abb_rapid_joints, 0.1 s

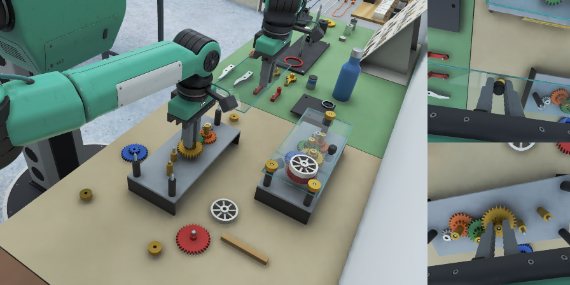R joints 91 29 -92 108 -90 88 -100, 522 -65 91, 0 0 -100, 0 -100 0, 13. L joints 95 41 -89 103 95 -93 62, 578 184 150, 0 0 -100, 0 -100 0, 17. Torso joints 507. Base. Camera 843 -570 605, -35 67 -65, 85 52 9
T_ROB_R: MoveAbsJ [91.2,28.7,-92.2,108.3,-89.9,88.1,-100.4], vmax, fine, tool0;
T_ROB_R: g_MoveTo 12.6;
T_ROB_L: MoveAbsJ [95.3,41.4,-89.0,103.1,94.7,-93.3,62.1], vmax, fine, tool0;
T_ROB_L: g_MoveTo 16.7;
Set_torso [507.1];
Set_base [0.0,0.0,0.0];

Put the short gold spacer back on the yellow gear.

T_ROB_R: MoveAbsJ [91.2,28.8,-92.3,108.3,-89.9,88.1,-100.5], vmax, fine, tool0;
T_ROB_R: g_MoveTo 24.6;
T_ROB_L: MoveAbsJ [95.3,41.4,-89.0,103.0,94.9,-93.5,62.1], vmax, fine, tool0;
T_ROB_L: g_MoveTo 0.2;
